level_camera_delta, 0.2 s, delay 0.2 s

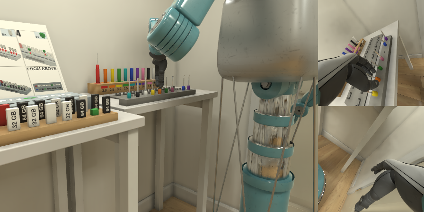R 533 392 1109, 0 100 1, -61 -1 80, 96, tips 15 -12 123, 21 106 124, 4 106 125. L 7 100 958, 1 100 0, 7 0 -100, 21, tips 16 -29 124, 24 -65 125, 6 -65 125. Base. Camera 962, 0 19 98, 100 -2 0

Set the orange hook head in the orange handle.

R500500500t500500500i500500500 L500521500500500500501t500499500i500500500m500499500
